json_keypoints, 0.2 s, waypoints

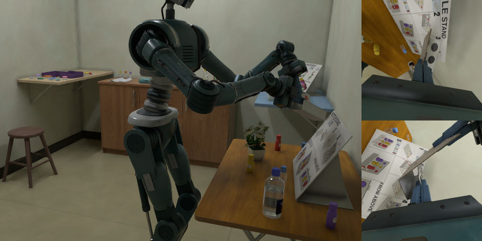R 571 14 340, 65 65 -40, 12 43 90, 1. L 557 121 358, 35 -45 -82, 74 -41 54, 1. Base. Camera 542 -1323 576, -32 91 -25, 94 33 2
{"right": {"points": [493.6, -63.8, 387.9, 570.0, 9.9, 330.8, 572.5, 18.8, 349.6]}, "left": {"points": [515.3, 174.7, 457.2, 565.0, 116.9, 363.9, 549.8, 125.3, 352.8]}, "base": [0.0, 0.0, 0.000]}

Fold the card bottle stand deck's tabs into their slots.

{"right": {"points": [489.3, -59.1, 389.1, 567.1, 13.8, 333.0, 567.3, 24.0, 350.2]}, "left": {"points": [515.1, 174.0, 457.2, 564.7, 116.9, 363.5, 549.9, 125.1, 352.8]}, "base": [-0.2, 0.1, 0.000]}
